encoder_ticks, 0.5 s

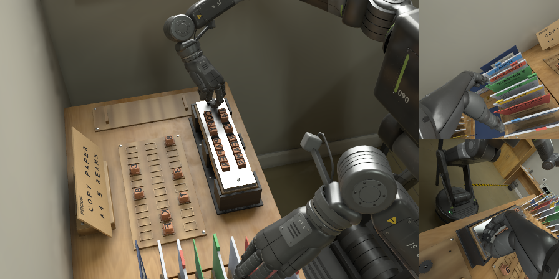R joints 93 66 -106 79 -51 84 71, 409 -383 94, 1 0 -100, -42 91 0, 15, tips 15 32 124, 24 61 125, 5 62 125, -10 43 56, -22 42 51. L joints 78 37 -40 97 52 -105 37, 551 228 325, -1 0 -100, -100 0 1, 96, tips 15 12 123, 21 -106 124, 4 -106 125, -13 -107 122, -28 -104 102. Torso joints 281. Base. Camera 777 508 1015, -25 -61 -75, -93 37 1
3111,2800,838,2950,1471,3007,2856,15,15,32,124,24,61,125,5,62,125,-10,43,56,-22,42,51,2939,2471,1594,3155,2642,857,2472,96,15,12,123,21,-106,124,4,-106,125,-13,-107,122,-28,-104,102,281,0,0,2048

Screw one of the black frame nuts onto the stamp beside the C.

3111,2969,845,3143,1407,2681,3318,0,18,59,113,21,45,119,5,49,119,-10,43,56,-21,41,51,2940,2470,1593,3152,2641,858,2470,96,15,12,123,21,-106,124,4,-106,125,-13,-107,122,-28,-104,102,281,0,0,2048
